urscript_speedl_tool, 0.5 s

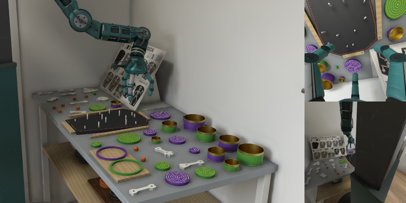R -55 486 1632, 0 100 0, 26 0 97, 111, tips 0 -67 153, 54 31 153, -54 31 153. Base. Camera 593, 1 30 95, 100 -4 0

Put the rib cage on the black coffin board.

speedl(in_tool([0.227, 0.105, 0.059, 0.00, 0.01, -1.41]), a=5)
rq_move(125)
set_thumb([0.000, 0.027, 0.000])
set_index([-0.030, -0.018, 0.000])
set_middle([0.030, -0.018, 0.000])
set_base([0.000, 0.000, 0.000])
